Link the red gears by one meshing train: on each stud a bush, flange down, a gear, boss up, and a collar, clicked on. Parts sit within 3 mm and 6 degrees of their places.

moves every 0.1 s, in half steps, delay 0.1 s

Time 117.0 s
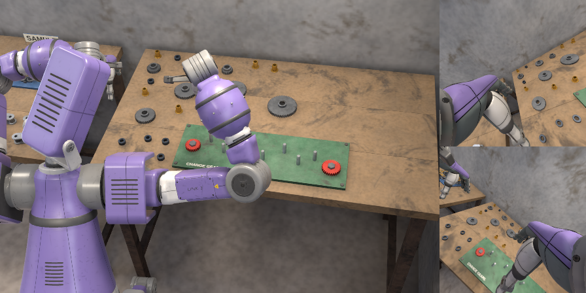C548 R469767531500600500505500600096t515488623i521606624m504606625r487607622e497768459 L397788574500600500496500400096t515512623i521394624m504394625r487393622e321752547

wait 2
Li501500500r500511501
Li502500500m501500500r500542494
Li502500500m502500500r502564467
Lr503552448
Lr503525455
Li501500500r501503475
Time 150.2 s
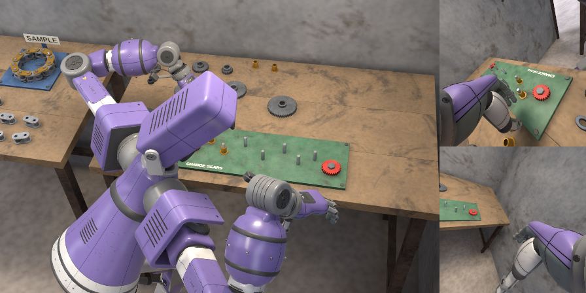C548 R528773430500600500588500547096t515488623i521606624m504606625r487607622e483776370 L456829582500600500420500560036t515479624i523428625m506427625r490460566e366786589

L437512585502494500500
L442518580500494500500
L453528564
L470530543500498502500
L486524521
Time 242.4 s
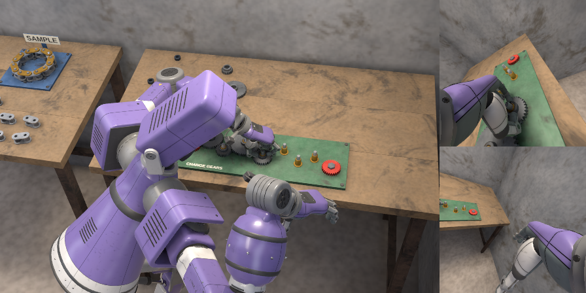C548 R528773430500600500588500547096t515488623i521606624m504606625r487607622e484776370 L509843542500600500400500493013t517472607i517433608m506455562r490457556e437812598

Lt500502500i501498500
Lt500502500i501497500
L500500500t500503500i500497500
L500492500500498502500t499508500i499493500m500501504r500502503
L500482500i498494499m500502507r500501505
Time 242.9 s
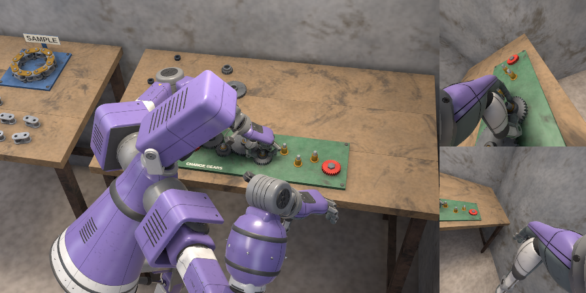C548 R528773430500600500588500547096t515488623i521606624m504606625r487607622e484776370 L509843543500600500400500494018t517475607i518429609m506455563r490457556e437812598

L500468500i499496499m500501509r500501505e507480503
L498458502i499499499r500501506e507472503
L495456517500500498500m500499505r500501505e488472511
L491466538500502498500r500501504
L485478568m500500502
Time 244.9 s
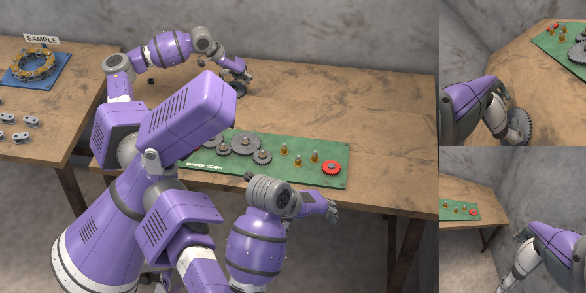C548 R528773430500600500588500547096t515488623i521606624m504606625r487607622e484776370 L489836622501600500400501505027t516482607i516424607m506457574r490460566e395799603

L494530530
L498518511
hold
L500502498
hold
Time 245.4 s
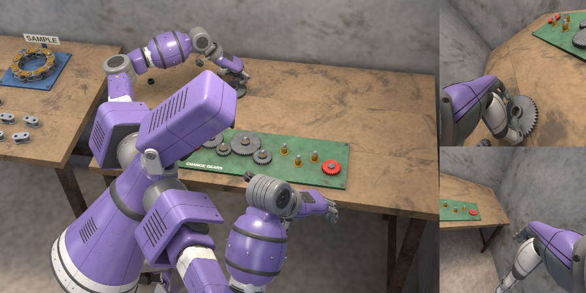C548 R528773430500600500588500547096t515488623i521606624m504606625r487607622e484776370 L488841627501600500400500506027t516482607i516424607m506457574r490460566e396800603

hold
hold
L502514500500502500500t501499500
L502526500500504500500t501493498i501506498m500500499r500500499
L502530500t500498499i500502500m500499500r500501500
L500520500500504500500t500496499i500505499m500500499r500500499
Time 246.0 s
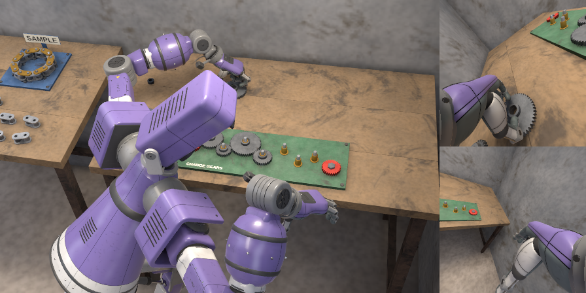C548 R528773430500600500588500547096t515488623i521606624m504606625r487607622e484776370 L488845627500600500400500507022t516479606i517427607m506456574r490460566e396801603

L500512500t501489497i502511497m500500497r500500497
Lt500501500i500501500m500500501r500499500
Lt501495499i501506499m500500499r500500499
Lt500505501i499495502m500500502r500500502
Lt501501501i500500502
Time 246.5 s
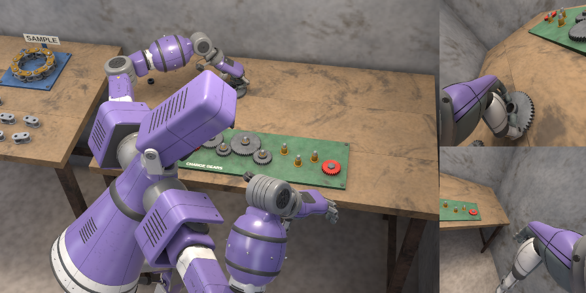C548 R528773430500600500588500547096t515488623i521606624m504606625r487607622e484776370 L488847627500600500400500509015t517474605i518433606m506456573r490459565e396801602

Lt501495499i501506499m500501500r500501500
Lt501483494i503517492m500500497r500500497
Lt503474488i505524485
Lt502478490i504521488m500500497r500500497
L500494500t502481493i504518491m500500497r500500497
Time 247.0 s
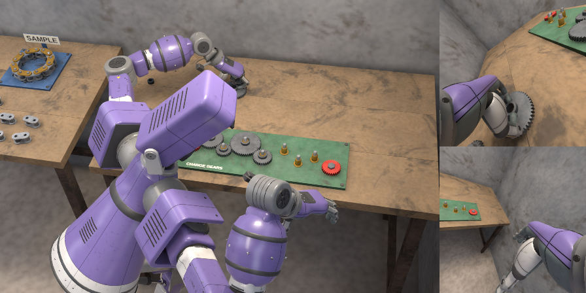C548 R528773430500600500588500547096t515488623i521606624m504606625r487607622e484776370 L488847627500600500400500509014t517474606i517433607m506456571r490460563e396802603

L500488500t501486495i502514493m500500497
L500474500500500500500t501485494i501516492m500500497r500500497
L502458498t502482491i500518490m500500497r500499497
L504442491t502479489i503520488m500500497
L512432477t502476487i505522486m500500497r500499498
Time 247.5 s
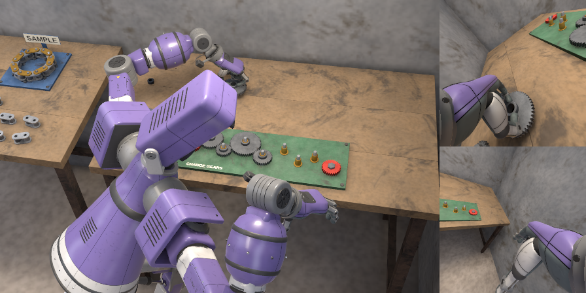C548 R528773430500600500588500547096t515488623i521606624m504606625r487607622e484776370 L488842627500600500400500508013t518473607i517434608m506456566r490459558e397801603

L525436450t502474485i504525483r500499498
L538452423t504473485i500526482m500499498
L545472406500498500500t505473484r500499499e523496504
L546486401r500499499e531498504
L548494401e535506503
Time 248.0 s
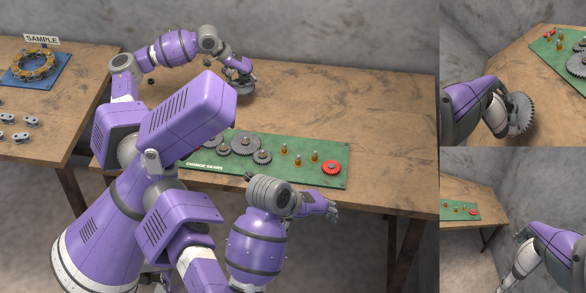C548 R528773430500600500588500547096t515488623i521606624m504606625r487607622e484776370 L496831611500600501400500508013t516473608i518433609m506456563r490458556e401799603

L550496399e547510503
L548496401e557508501
L548494401
L550496399
L548496401i505525483
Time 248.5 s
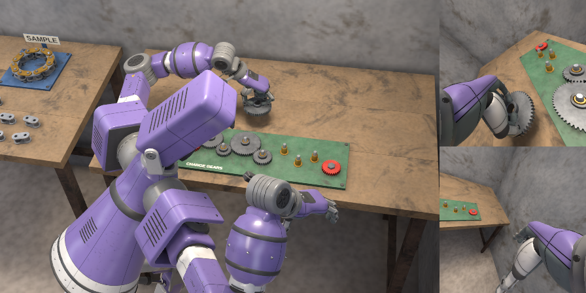C548 R528773430500600500588500547096t515488623i521606624m504606625r487607622e484776370 L509830586500600501400500507013t517473608i518433609m506455563r490457555e413801604

L548496399498498500500
L548496401
L550498401e587502477
L547498405e583498474
L539498419500500498500e572500472
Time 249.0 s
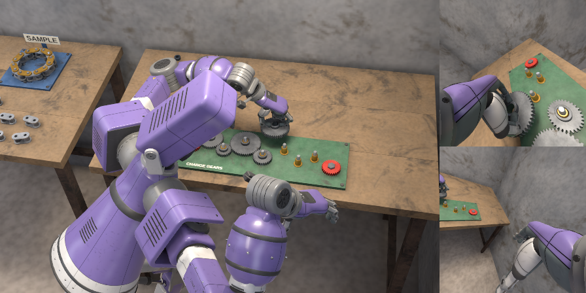C548 R528773430500600500588500547096t515488623i521606624m504606625r487607622e484776370 L522830560500600500400500506013t518473608i517433609m506455563r490457555e434804600

L530502435e556504475
L517504462e531504484
L507504484e513502493
L502502498
hold
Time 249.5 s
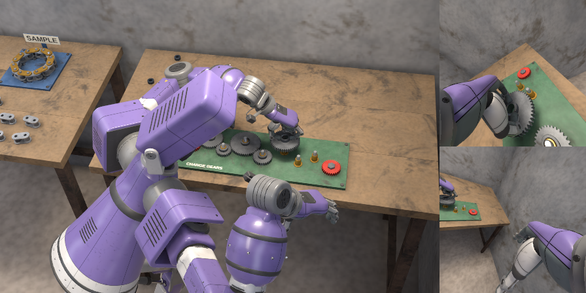C548 R528773430500600500588500547096t515488623i521606624m504606625r487607622e484776370 L528832549500600500400500506013t518473608i517433609m506455563r490457555e446805596

hold
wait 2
L498498498504500497500
L495502497507500493500
L493506495508500490500
L493508497506500491500
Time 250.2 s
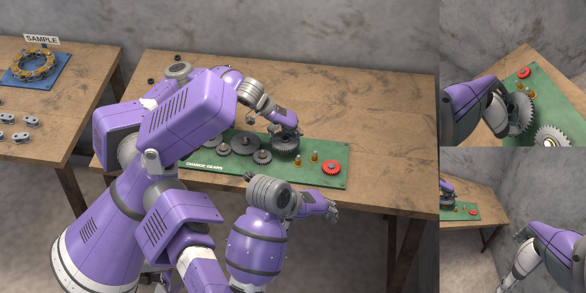C548 R528773430500600500588500547096t515488623i521606624m504606625r487607622e484776370 L527832549503600502400502506013t518473608i517433609m506455563r490457555e446805596

L495508497505500493500
L497508496503500495500
L498508498503500495500
L498508498503500495500
L498508498505500495500
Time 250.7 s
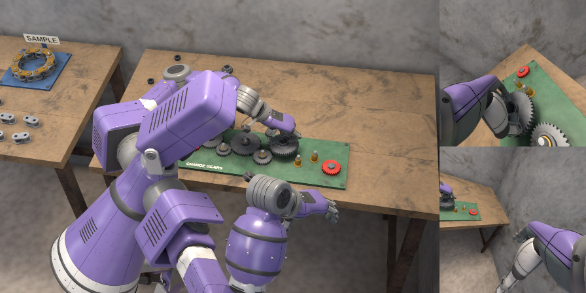C548 R528773430500600500588500547096t515488623i521606624m504606625r487607622e484776370 L527835548509599507401508507013t518473608i517433609m506455563r490457555e444807596

L500504500
L504500501
L507498503
L507498503498500500500
L502500502497500505500
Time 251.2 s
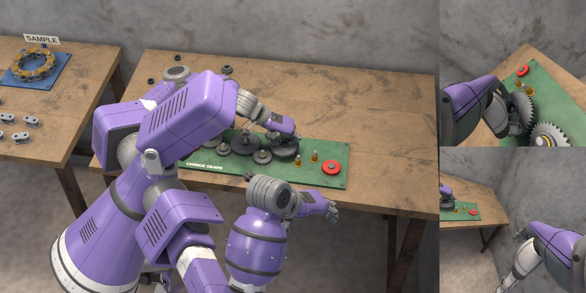C548 R528773430500600500588500547096t515488623i521606624m504606625r487607622e484776370 L527837549511599509401510507013t518473608i517434609m506455563r490457555e444809596

L500502500495500507500
L500506498496500509500
L500508500497500507500
L500508500497500507500
L500508500497500505500t501474483i505524484
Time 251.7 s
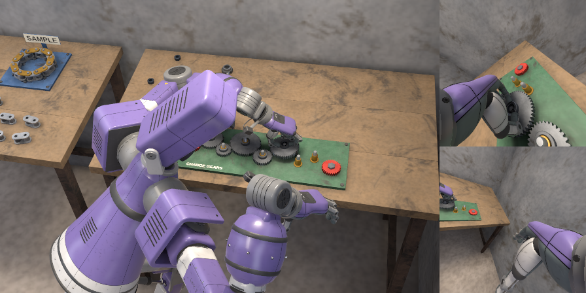C548 R528773430500600500588500547096t515488623i521606624m504606625r487607622e484776370 L527839549505600506400505506013t518473608i517434609m506455563r490457555e444809596

L500510500497500505500
L500510502
L500508500499500504500
L500506500499500504500
hold
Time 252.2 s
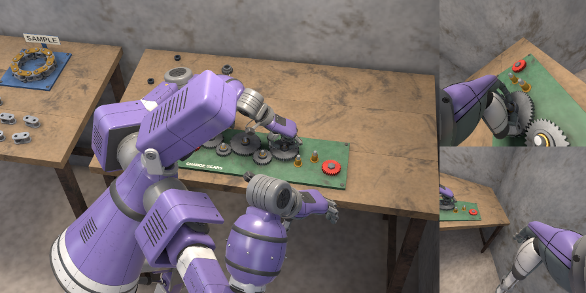C548 R528773430500600500588500547096t515488623i521606624m504606625r487607622e484776370 L527842549501600504400501506013t517473607i519433609m506455563r490457555e445810595

hold
L498498500t503475486i503524485
L498502500t501487494i501513494
Lt500501500i499500500
Li499499500
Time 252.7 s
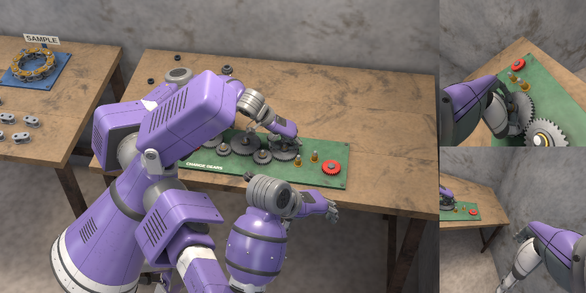C548 R528773430500600500588500547096t515488623i521606624m504606625r487607622e484776370 L527843549500600503400500507013t517473608i519433609m506455563r490457555e445810595

Lt500502500i500498500
Lt500502500i501497500
L500498500t499504500i500496500
L500492500t499508499i499492499m500501504r500502504
L502482500i498494499m500501507r500503506
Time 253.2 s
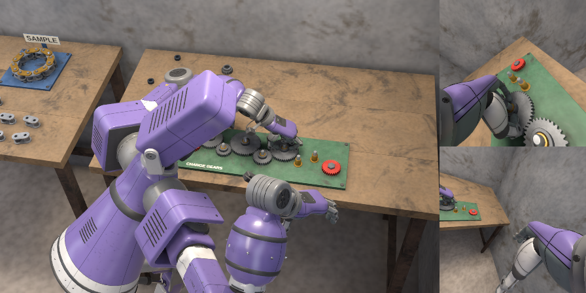C548 R528773430500600500588500547096t515488623i521606624m504606625r487607622e484776370 L527843549500600503400500506018t517476608i519430609m506455563r490457555e445810595

L500470500t500504499i498497499m500502507r500503507
L498460502498500500500m500500506r500501506e503474504
L493458518496500501500m500500504r500500504
L485462540494500499500m500499503r500499503
L472476568
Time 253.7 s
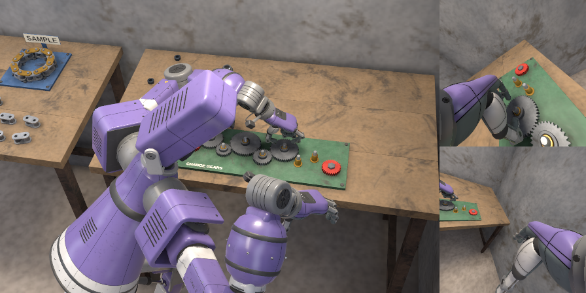C548 R528773430500600500588500547096t515488623i521606624m504606625r487607622e484776370 L527835550500600502400500506026t516482606i516424608m506457572r490460564e445806596

L463488593
L457498606m500500501
L457502604
L457504606e420488517
L457504606e425486512
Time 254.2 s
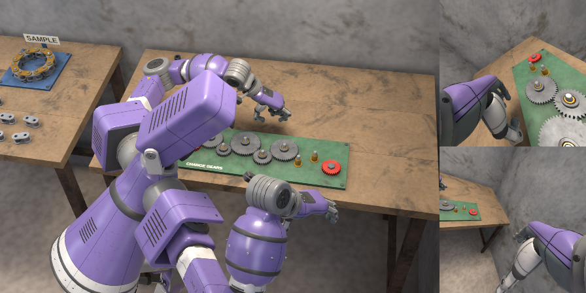C548 R528773430500600500588500547096t515488623i521606624m504606625r487607622e484776370 L517832572501600500400501507027t516482606i516424608m506456574r490459566e426804602

L457504604e432490507
L457504604e440492504
L457504606e447490502
L456504608
L457504604
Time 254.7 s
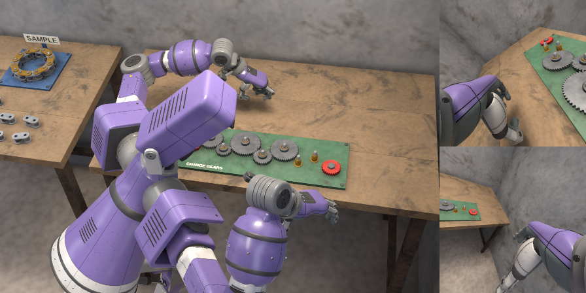C548 R528773430500600500588500547096t515488623i521606624m504606625r487607622e484776370 L506833599500600500400500507027t516482606i516424608m506457574r490459566e409801604

L457504606
L457504606
L457504606
L457504604
L457506606
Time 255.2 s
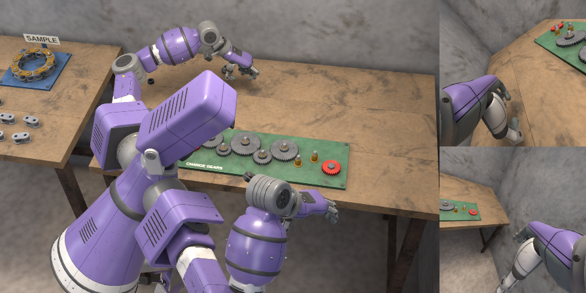C548 R528773430500600500588500547096t515488623i521606624m504606625r487607622e484776370 L494834626501600499400501507027t516482606i516424608m506457574r490459566e403801604

L457510604e523496502
L459514602e533494502
L467524582502498502500
L478534555
L488530531
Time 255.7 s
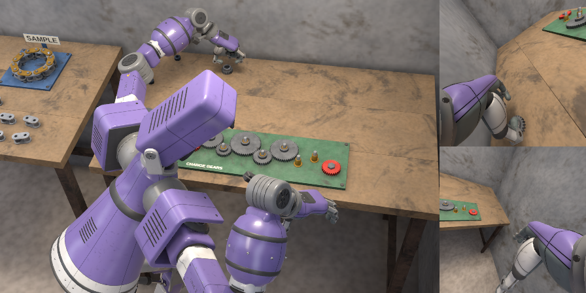C548 R528773430500600500588500547096t515488623i521606624m504606625r487607622e484776370 L484837651501600499400501506027t516482606i516424608m506457574r490459566e410800604

L494518513
L500508502
hold
hold
hold
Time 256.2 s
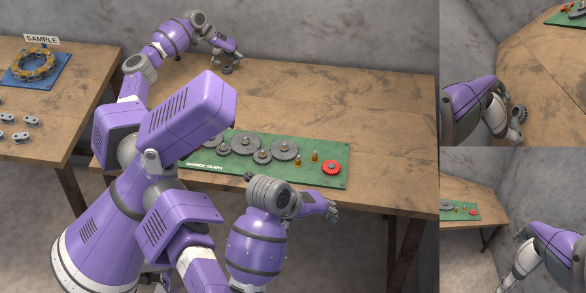C548 R528773430500600500588500547096t515488623i521606624m504606625r487607622e484776370 L482841655500600500400500506027t516482606i516424608m506457574r490459566e412801604

hold
L500512500500498500500t500498500i500501500
L500524500500494500500t501494499i501506498m500500499r500500499
L500528500500492500500t500498500i500502500m500499500r500500501
L500522500500494500500t501496499i501505498m500500499r500501500
L500512500500496500500t501490497i502510496m500500497r500500498
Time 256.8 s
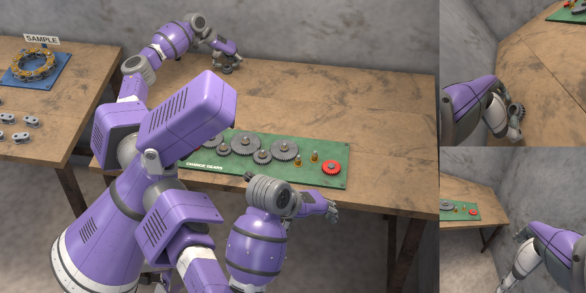C548 R528773430500600500588500547096t515488623i521606624m504606625r487607622e484776370 L482845655500600500400500503021t516478606i517428607m506456574r490459565e411803604

Lt500501500i500501500m500501500r500501500
Lt500496500i500505500m500500499r500500499
Lt500505502i499494503m500500502r500500502
Lt500501501i500500502
Lt500497499i500504499r500500501
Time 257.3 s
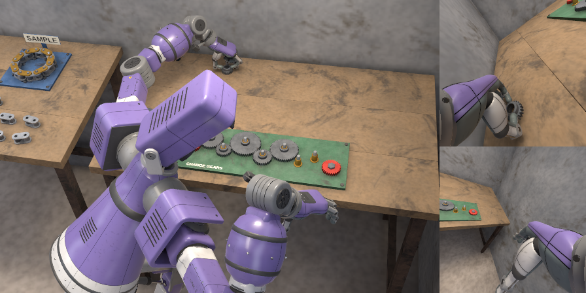C548 R528773430500600500588500547096t515488623i521606624m504606625r487607622e484776370 L482847655500600500400500501015t517475606i517432607m506457573r490460565e410803604

Lt501484495i503517493m500500498r500500498
Lt503474489i505524486m500500497r500500497
L500498500t503473487i505524485m500500497r500500497
L500494500t503472486i505525484m500500497r500500497
L500488500i505526483m500500497r500500497
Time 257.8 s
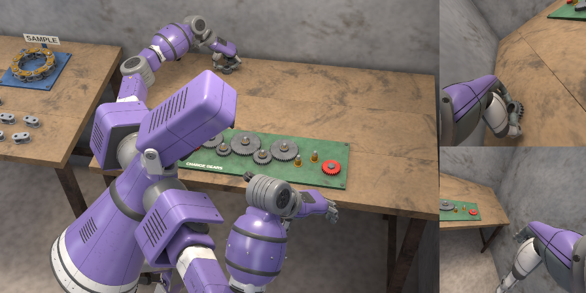C548 R528773430500600500588500547096t515488623i521606624m504606625r487607622e484776370 L482846655500600500400500501013t517473606i518434607m506456571r490460564e410803604

L500474500i505526483m500500497r500500497
L502460498m500500497r500500497
L506446489500502500500
L512438475m500500497r500499497
L524446444500506500500
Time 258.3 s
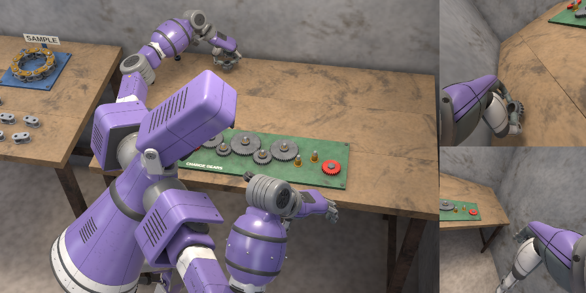C548 R528773430500600500588500547096t515488623i521606624m504606625r487607622e484776370 L482839655500600500400500501013t518472607i518433608m506456567r490460559e410801604

L537460416500510500500t502474484i506527482m500500497
L547476395500512500500m500499498r500499499e480494500
L548490391498512500500
L550498389498512500500
L549500393498512498500r500499499
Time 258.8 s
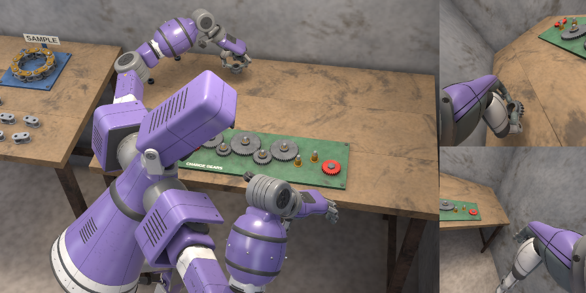C548 R528773430500600500588500547096t515488623i521606624m504606625r487607622e484776370 L492830634499600501400499509013t519472607i517433608m506456563r490458557e406799604

L549498393498512498500
L549498393498512500500
L550498391500512500500e533504500
L549500393500512500500e538502499
L548500391500512498500e546504497
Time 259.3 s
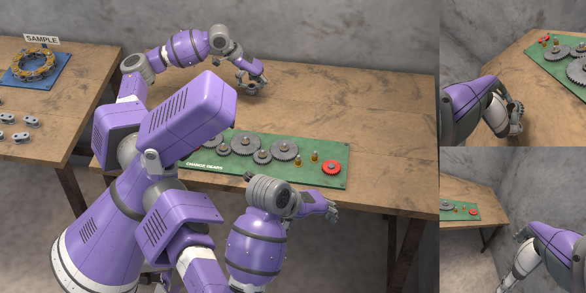C548 R528773430500600500588500547096t515488623i521606624m504606625r487607622e484776370 L505830607500600500402499519013t519472607i517433608m506455563r490457556e411801604

L550498391498512498500e554506496
L549498393498510500500
L549498393500510500500
L548498391500512500500
L548500391500512500500
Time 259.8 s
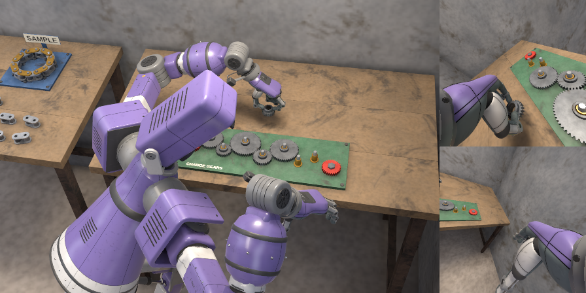C548 R528773430500600500588500547096t515488623i521606624m504606625r487607622e484776370 L518829579500600500404500529013t519472607i517433608m506455563r490457556e426802603

L547500395500512498500t500474484
L549498393500512498500e576500471
L549498393498512500500e581496464
L547500395500512500500e580498458
L541504407500510500500e569502458
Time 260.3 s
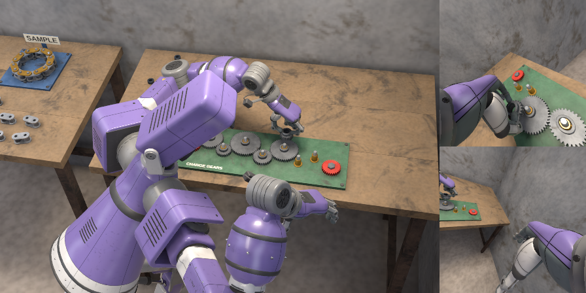C548 R528773430500600500588500547096t515488623i521606624m504606625r487607622e484776370 L530829552500600500408500539013t519472607i517433608m506455563r490457556e446803596

L531506427500508498500e552500465
L519510460
L507508484
L502506498
hold
